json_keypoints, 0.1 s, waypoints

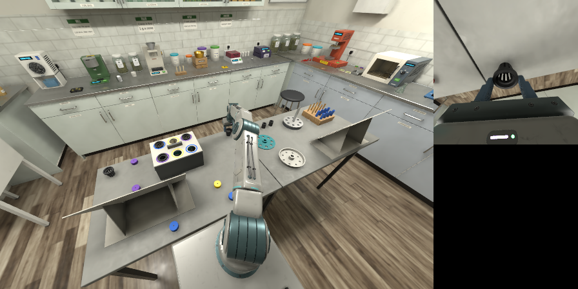R 750 -340 913, 25 -5 -97, 19 98 0, 54. Base. Camera -2 115 1624, 64 -30 -71, -42 -91 0
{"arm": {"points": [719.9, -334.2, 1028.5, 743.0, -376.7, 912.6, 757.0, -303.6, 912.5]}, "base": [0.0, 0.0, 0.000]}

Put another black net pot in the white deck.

{"arm": {"points": [716.2, -326.3, 1101.1, 740.0, -364.9, 985.1, 752.6, -299.5, 985.0]}, "base": [-0.1, 0.0, 0.001]}
